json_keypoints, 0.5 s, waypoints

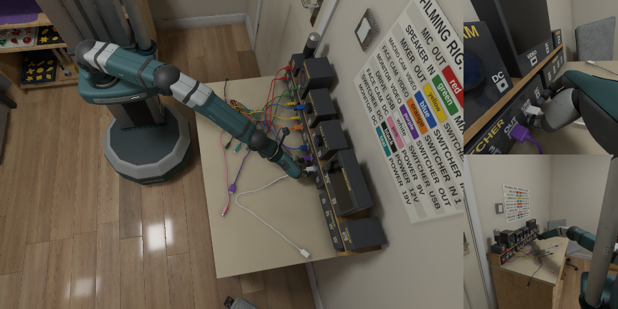R 556 724 45, -8 80 -59, 99 11 2, 14, tips 16 27 124, 15 69 125, 7 43 65. Base. Camera 835 349 996, -37 10 -92, 18 98 4
{"arm": {"points": [566.0, 627.8, 115.1, 539.5, 722.5, 44.3, 573.0, 726.3, 44.8], "thumb": [15.9, 27.1, 124.4], "index": [15.4, 68.8, 125.5], "middle": [6.7, 43.0, 65.4]}, "base": [0.0, 0.0, 0.000]}

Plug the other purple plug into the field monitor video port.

{"arm": {"points": [556.4, 543.2, 157.1, 534.6, 639.3, 86.5, 569.4, 641.1, 86.8], "thumb": [14.8, 25.8, 123.9], "index": [15.4, 67.8, 125.5], "middle": [6.2, 43.2, 72.9]}, "base": [0.1, 0.0, -0.003]}
